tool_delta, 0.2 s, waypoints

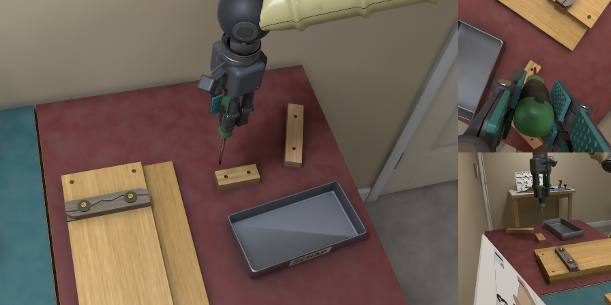R 68 847 674, -3 100 -1, -52 0 86, 31. Base. Camera 1099, 7 82 57, 100 -8 0

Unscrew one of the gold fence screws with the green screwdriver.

R549508492499496515469 B500500500
